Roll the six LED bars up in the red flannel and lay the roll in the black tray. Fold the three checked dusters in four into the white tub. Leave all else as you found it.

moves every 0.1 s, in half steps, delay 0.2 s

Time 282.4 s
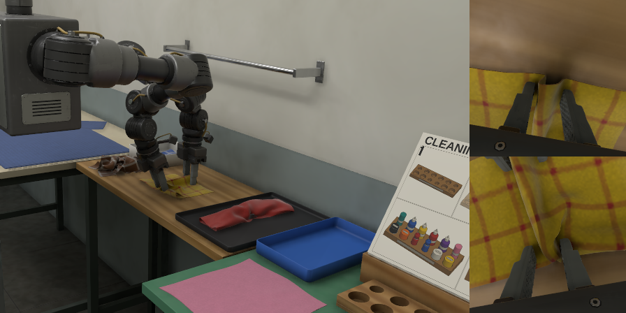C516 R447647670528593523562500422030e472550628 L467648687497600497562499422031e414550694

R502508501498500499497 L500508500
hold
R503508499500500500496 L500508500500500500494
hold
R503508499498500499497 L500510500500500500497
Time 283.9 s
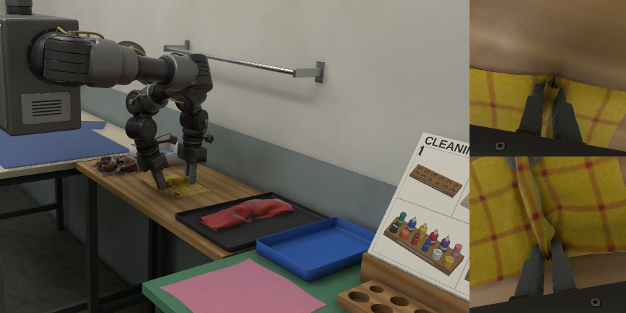C516 R447647670528593523562501422010e472550628 L467648687497600497562500421012e415550693

R503508499498500499495
R500508500 L499510502499500502495
L497510501500500500495
L497508501500500500495
R500508500500500500490
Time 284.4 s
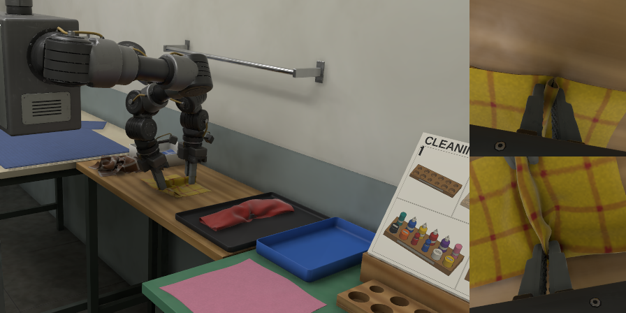C516 R447647670528593522562500422005e472550628 L467648687496600497562500421010e415550693

hold
hold
L499510502
hold
hold
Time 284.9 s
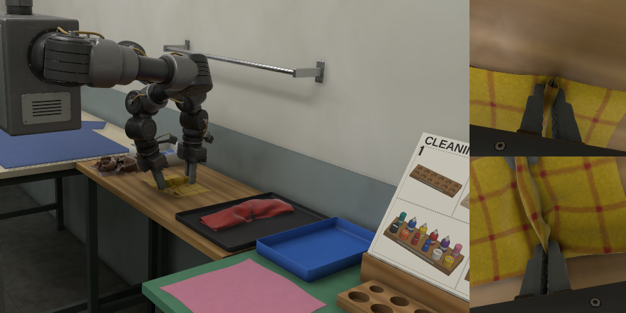C516 R447647670529593523562500422004e472550628 L467648687497600497562500421010e415550693

L499508502
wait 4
R500498500497498501500 L499500502500498500500
R500488500 L499488502
R502472501499496502500 L499470502499496502500
R500456500 L500452500499496502500
